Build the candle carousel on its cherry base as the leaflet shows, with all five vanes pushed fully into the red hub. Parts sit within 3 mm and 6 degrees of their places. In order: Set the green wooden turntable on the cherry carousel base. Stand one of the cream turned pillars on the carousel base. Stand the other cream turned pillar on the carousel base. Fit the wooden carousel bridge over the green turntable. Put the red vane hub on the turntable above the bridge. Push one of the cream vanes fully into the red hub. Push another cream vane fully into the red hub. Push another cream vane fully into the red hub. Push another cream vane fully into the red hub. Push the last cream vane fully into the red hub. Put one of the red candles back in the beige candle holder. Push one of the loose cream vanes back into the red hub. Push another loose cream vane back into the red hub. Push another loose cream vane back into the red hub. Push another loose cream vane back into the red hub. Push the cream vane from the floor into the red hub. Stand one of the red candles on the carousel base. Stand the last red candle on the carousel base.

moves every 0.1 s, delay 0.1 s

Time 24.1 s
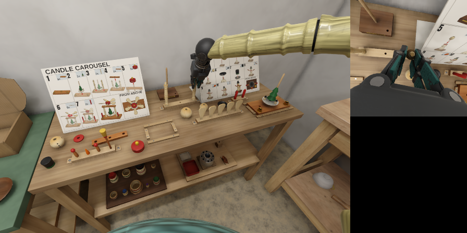C543 R525609432493590543599500515018e618523332 E503543

R500485499
R500481499
R500483500
R499489500
R499495500
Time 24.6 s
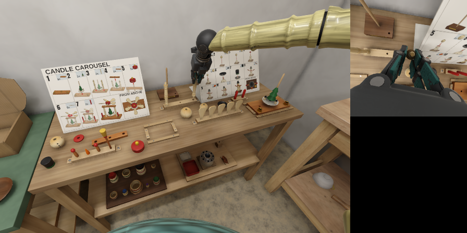C543 R525601432493590543599500515018e618520331 E503543

hold
R500499500
hold
R501499500
R506498500
R514496499
R528493498
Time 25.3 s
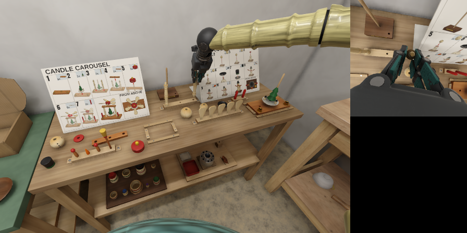C543 R527600432494590543599500515018e619520330 E503543

R540491498
R546490498
R548489498
R549488498e530508478
R549488498e529509478
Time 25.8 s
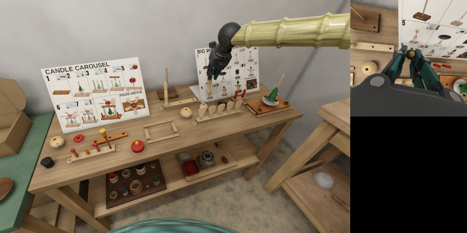C543 R548595431493590543599501515018e633521320 E503543

R549489498e526507478
R549489498e524507478
R548488498e523508479
R549488499500501500500
R549489499
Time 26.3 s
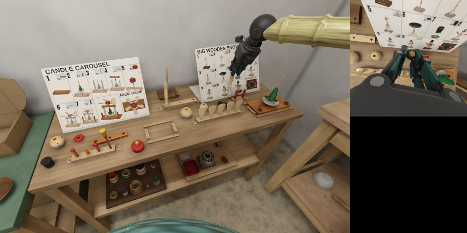C543 R575588431493590543599501515018e648526307 E503543

R549489498
R549488498
R549488498
R549488498499501499500
R549488498
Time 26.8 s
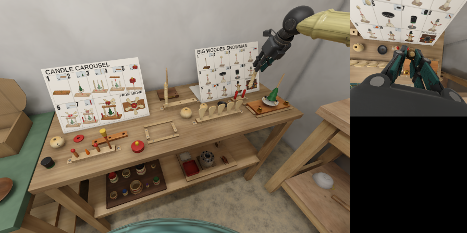C543 R603582430493590543599501514018e659531296 E503543

R548488498
R548489498
R546492498
R542498498
R535509498
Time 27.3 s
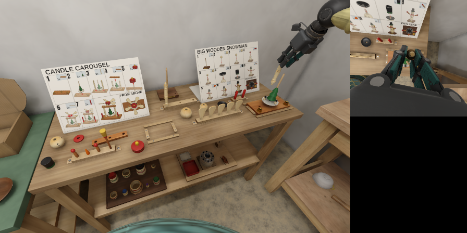C543 R630577429493590542599501514018e664534288 E503543

R528521498
R521534498
R515542498e509521495
R509542498
R506537498
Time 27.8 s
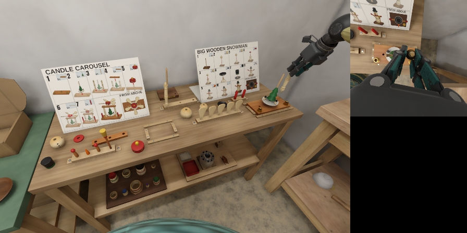C543 R645590429494590542599500513018e669542285 E503543

R502525499
R500515499
R499506499500501500500
hold
hold
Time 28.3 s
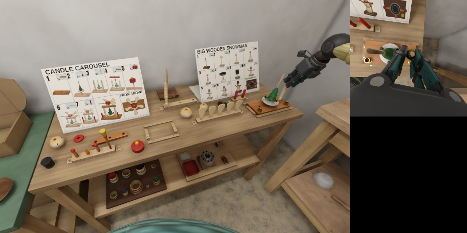C543 R647604428494590543599500513018e670547284 E503543

R499499500
hold
hold
R499499500
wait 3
R498501499
R498502499501500500500
R499504500
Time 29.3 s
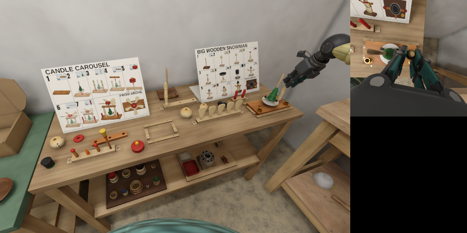C543 R646604428494590543599500513018e670547284 E503543

R499505500
R499505500
R499504499
R499504499
R499505500
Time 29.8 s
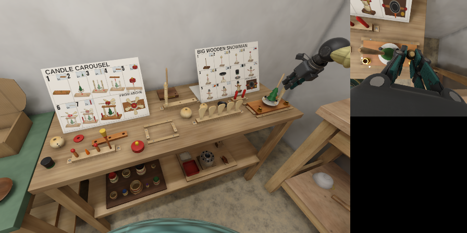C543 R647607428494590543599500512018e671548284 E503543

R499505500
R499504500
R499502499
hold
hold
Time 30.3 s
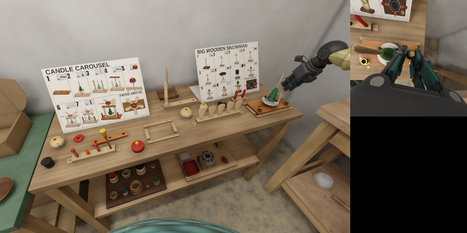C543 R647609428494590544599500512018e671549284 E503543

R499500500500500500500
hold
hold
hold
R499499500
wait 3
R499499500500500500526
hold
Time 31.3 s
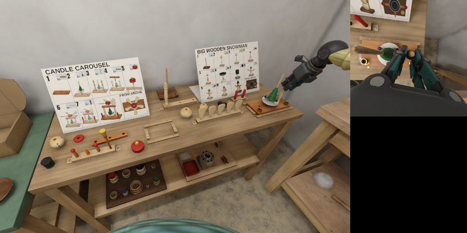C543 R646609428495590544599500512018e671549284 E503543

hold
hold
hold
R500497498
R500493497
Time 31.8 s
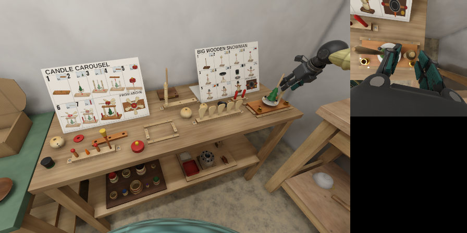C543 R646609428495590544599500512044e671549284 E503543

R500483494499500500500
R500473491
R499463490500499500500
R498456491500498500500
R493456492
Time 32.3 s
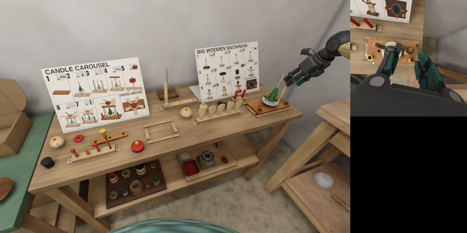C543 R647597425494590543599500513045e672546280 E503543

R487461493499499500500
R477471495499498500500
R466483496
R456495497500498500500
R450502498500498500500
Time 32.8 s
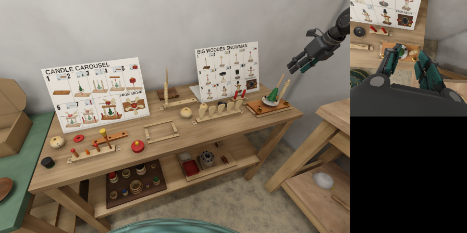C543 R637580421493590543599500516045e670539280 E503543

R448504499500498500500
R448505499500498500500
R448505498500498500500
R448505498500498500500e489493517
R447505498499498500500
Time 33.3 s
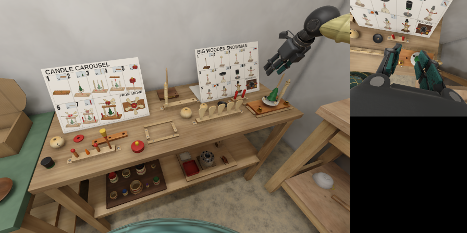C543 R609582420492590542598500519045e665534286 E503543

R447506498499497501500
R448506498
R448505498500498500500
R448505498500498500500
R447505498500498501500
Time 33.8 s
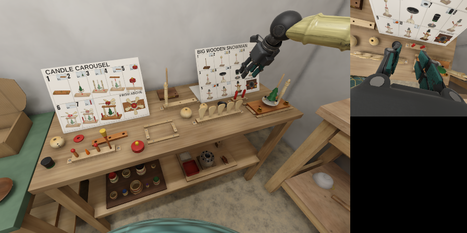C543 R581586419491591541597500523045e657528297 E503543

R448505498500498501500
R448505498500498500500
R448506498500498500500e476493524
R448506498500497500500
R449506498
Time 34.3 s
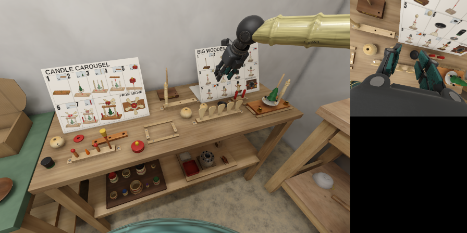C543 R552589417489591541596500526045e644522310 E503543

R448505498501498501500
R447505498500498501500
R448505498500498500500
R448506498500498500500
R448506498500498501500
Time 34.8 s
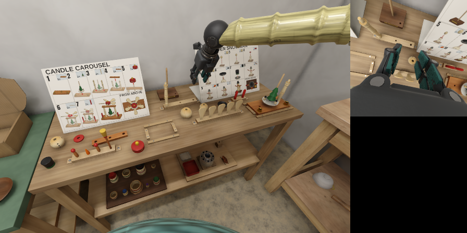C543 R523592416488591540595500530045e626516323 E503543

R449505498500498501500
R451505498500498500500
R457504498501498500500
R464504499
R475502499500499500500
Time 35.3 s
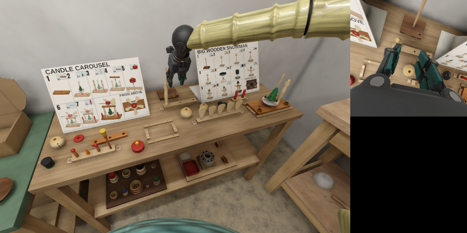C543 R496595415486591539594500533045e606513333 E503543

R485501499
R492500500
R497500500
hold
hold
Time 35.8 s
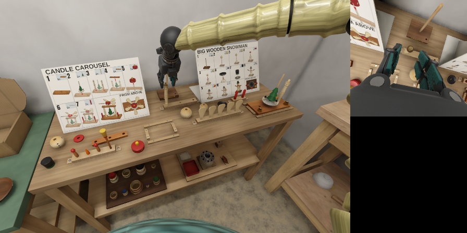C543 R488596415486591539594500534045e599513336 E503543

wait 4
R500500499
hold
R500500500
hold
R500501500
R500505502
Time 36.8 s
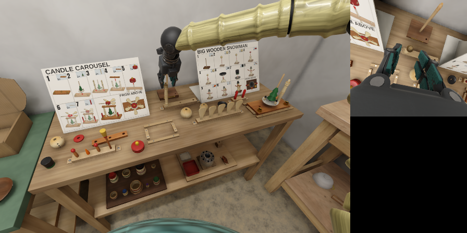C543 R488596415486591539594500534045e600513336 E503543

R499510504
R498516506e499512507
R497520507e498514509
R498520507e497511508
R498517505e497508506
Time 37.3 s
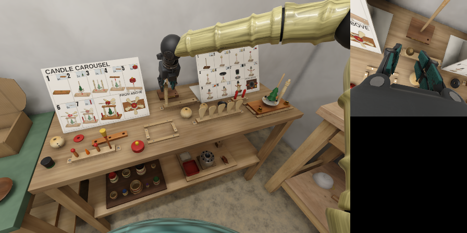C543 R488604417486591539594500534045e598518339 E503543

R498513503e497505504
R499507502e498503502
R499503501e500501500
hold
hold
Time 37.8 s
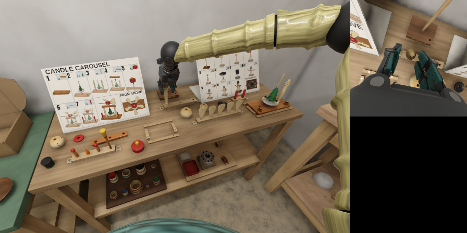C543 R487609419486591539594500534045e597520341 E503543

R500500500500500500460
R500500500500500500460
R500500500500500500460
R499499499500500500470
hold
hold
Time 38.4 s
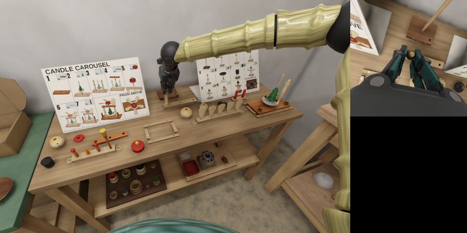C543 R487609419486591539594500534019e597520341 E503543

R500499500
R500496500
R500491500
R500484500
R500481500
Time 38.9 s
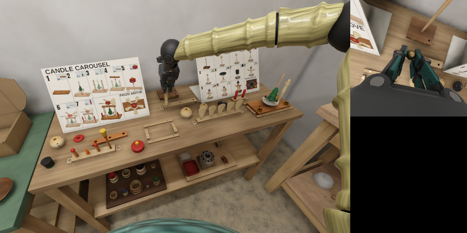C543 R487606419486591539594500534019e597519341 E503543

R500484500
R500490500
R500495500
hold
hold
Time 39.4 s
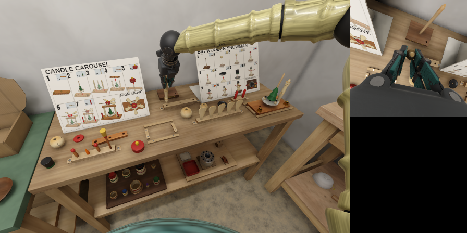C543 R487600419486591539594500534019e598517339 E503543

R501500500
R507499500500501500500
R516497500500502501500
R531495499500504501500
R544494499500506500500
R551493499500508499500
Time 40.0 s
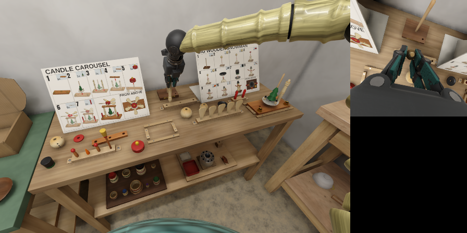C543 R495599419486591540595501531019e604516336 E503543

R553493499499508499500
R553493499499508500500
R553493500500508500500
R553493499500508499500
R553493499500508499500
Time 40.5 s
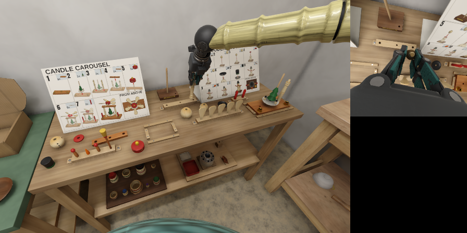C543 R524595419492591541599501516019e623515324 E503543

R553494499499508499500
R553495500499508499500
R552496500500509500500e528508479
R552499499500509500500
R553501499500508499500
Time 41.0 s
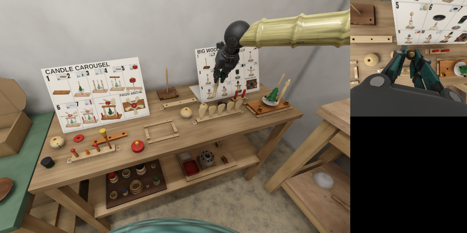C543 R554592419499591542600501501019e639518312 E503543

R553502499500508499500
R553504499500508499500
R553506498500508500500
R552507499500508500500
R553507499500508499500
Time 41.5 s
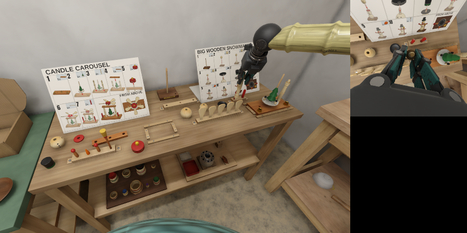C543 R583595419505591541599501486019e653523299 E503543

R552506499500508499500
R551507498500508500500e517515483
R544510499499507499500e514515487
R534513499499505499500e509511492
R517513500500503499500
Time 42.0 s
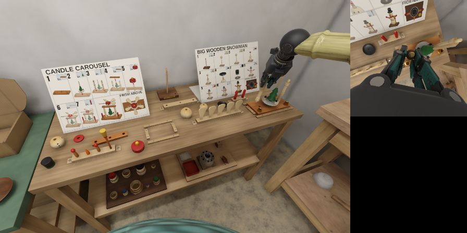C543 R611599418511591540596501471019e662531290 E503543

R504510500
R499506500
hold
hold
hold
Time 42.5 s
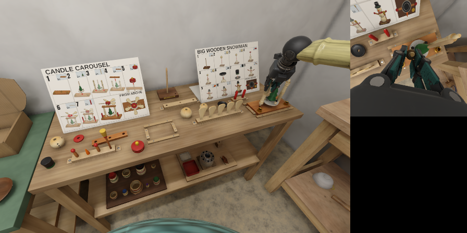C543 R616604418513591539595500469019e663533289 E503543

hold
hold
R499499500
R498499500
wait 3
R500500499
R500502499
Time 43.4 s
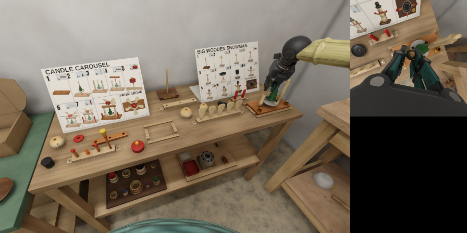C543 R616604418513591539595500469019e663533289 E503543

R499503499
R499505499
R499505499
R499505500
R499506500
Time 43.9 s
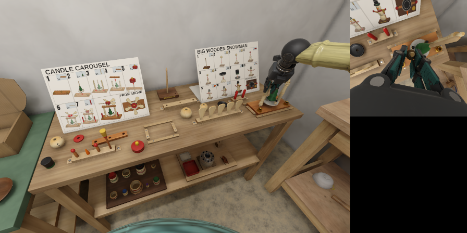C543 R616606418513591540595500469019e663533289 E503543

R499506500
R499505499
R499505499
R499503500
R499502500
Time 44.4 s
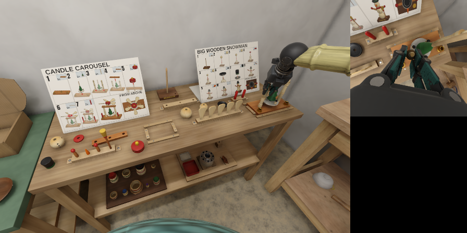C543 R616609418513591540595500469019e664534290 E503543

hold
hold
R500500500
hold
hold
R499500500
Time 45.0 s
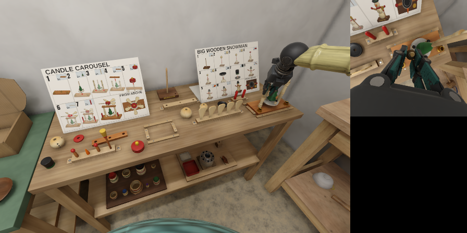C543 R616609418513591540595500469019e664534290 E503543

R499499500
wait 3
R499499500500500500525
hold
hold
R500500499
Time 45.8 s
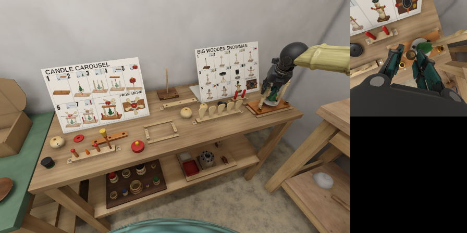C543 R616609418513591539595500469044e663534290 E503543

R500499499
R498495498
R497489496
R498480493
R499475491500501500504
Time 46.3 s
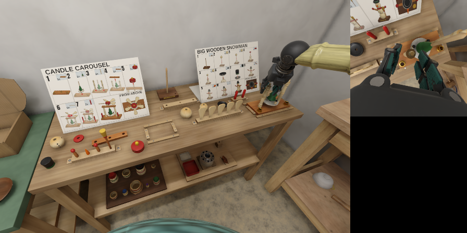C543 R616607417513591539595500469044e664533289 E503543

R501483493499503501500
R497494495498505502500
R477499493498505502500
R456499490498505502500
R446498487498506501500
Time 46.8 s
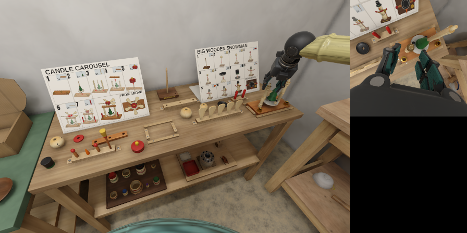C543 R612600413513592537593502463048e663530287 E503543

R446499487497506501500
R447499487497505502500
R448500488498505503500e480488520
R447500488498505503500
R447500487497505502500
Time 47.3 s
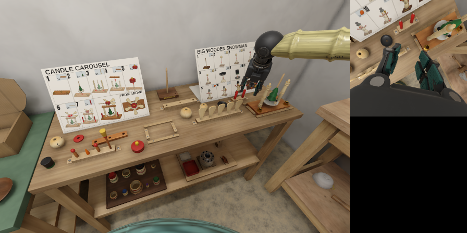C543 R583600406514594532588503453048e652521298 E503543

R447498487497505502500
R448499487498505503500
R448499488498506503500
R448500487498506503500
R447500487498505502500e470490522
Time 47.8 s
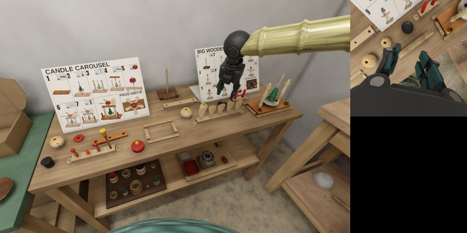C543 R554599399513596526583504444048e637512310 E503543

R447499487498505502500
R448500488497505503500
R448499488497505503500
R448499487498505502500
R448499487498505502500
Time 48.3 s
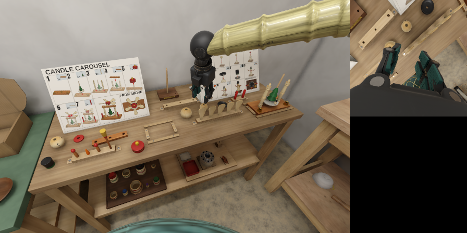C543 R525600391512597521576504435048e618506321 E503543

R448500487498506503500
R448500488498506503500e463498517
R448500488498505503500
R448500488498505503500
R448499487498505502500
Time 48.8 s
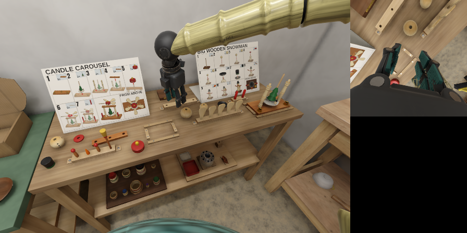C543 R496600384510598516569504427048e596503331 E503543

R447499487498505502500
R448499487498505503500
R448500487498505503500
R448500487498506503500
R448500488498506503500e459505508
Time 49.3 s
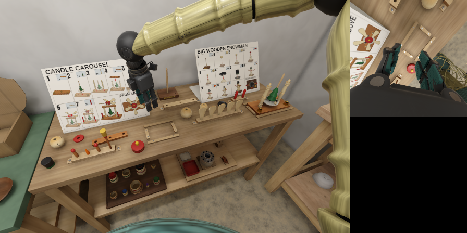C543 R468599376508599511561504421048e571501336 E503543

R448499488498505503500e460507507
R449501488498505502500
R452504488498505502500
R456510489498505503500
R464520491498506503500
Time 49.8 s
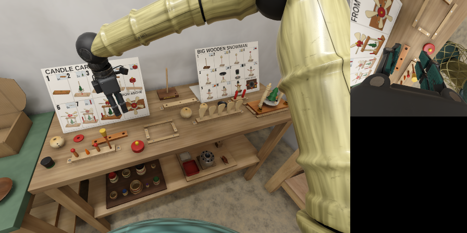C543 R439600369506600506552502415048e548504339 E503543

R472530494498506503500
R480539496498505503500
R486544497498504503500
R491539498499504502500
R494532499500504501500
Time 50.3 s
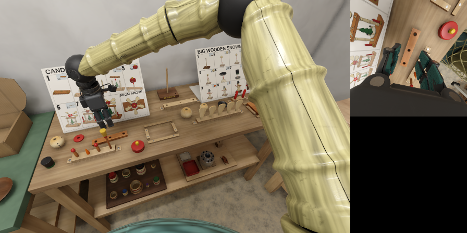C543 R425617366501600501543500410048e534514343 E503543

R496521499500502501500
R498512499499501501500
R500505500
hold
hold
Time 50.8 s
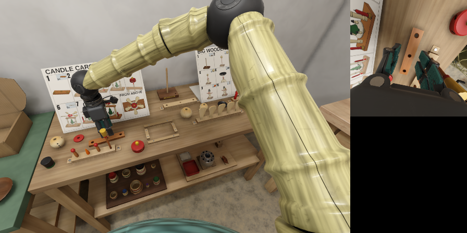C543 R422628365500600499539499408048e530519346 E503543

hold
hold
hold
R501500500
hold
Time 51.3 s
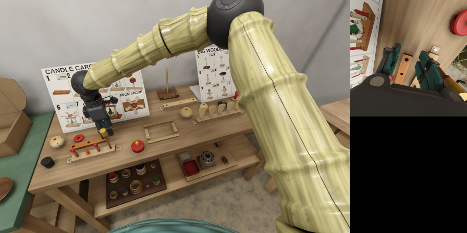C543 R422628365500600500539500408048e530519346 E503543

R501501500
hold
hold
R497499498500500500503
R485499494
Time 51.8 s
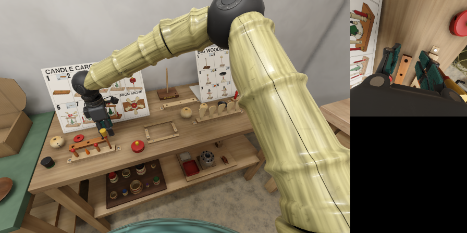C543 R423628365500600499539500408048e531519346 E503543

R472499489500501500500
R465500485500502500500
R466500486
R475500489
R485500493501501501500
